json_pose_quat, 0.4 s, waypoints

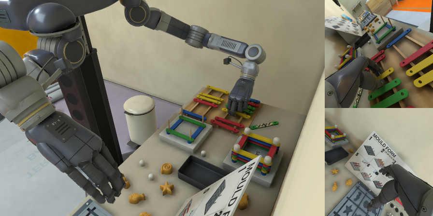R 371 -473 1053, 0 0 -100, 100 0 0, 96, tips 15 -12 123, 21 106 124, 4 106 125, -13 107 122, -28 104 102. L 528 146 807, 0 0 -100, 20 98 0, 13, tips 15 -33 125, 24 -61 126, 6 -60 126, -10 -40 66, -21 -39 59. Base. Camera 629 -660 1397, -38 72 -58, 90 43 -7
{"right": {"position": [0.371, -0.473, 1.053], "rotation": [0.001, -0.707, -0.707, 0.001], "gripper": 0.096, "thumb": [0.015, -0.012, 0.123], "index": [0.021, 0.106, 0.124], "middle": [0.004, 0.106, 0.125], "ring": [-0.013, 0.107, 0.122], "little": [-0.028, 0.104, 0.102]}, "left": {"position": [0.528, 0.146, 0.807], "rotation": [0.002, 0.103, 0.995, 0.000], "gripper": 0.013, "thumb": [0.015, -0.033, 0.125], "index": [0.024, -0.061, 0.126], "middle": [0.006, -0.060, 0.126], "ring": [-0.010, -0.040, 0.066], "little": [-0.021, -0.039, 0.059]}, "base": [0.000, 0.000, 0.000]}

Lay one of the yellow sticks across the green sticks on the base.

{"right": {"position": [0.372, -0.472, 1.053], "rotation": [0.000, -0.707, -0.707, 0.001]}, "left": {"position": [0.523, 0.144, 0.827], "gripper": 0.000, "thumb": [0.015, -0.036, 0.124], "index": [0.024, -0.059, 0.125], "middle": [0.006, -0.060, 0.125], "ring": [-0.010, -0.040, 0.065]}}
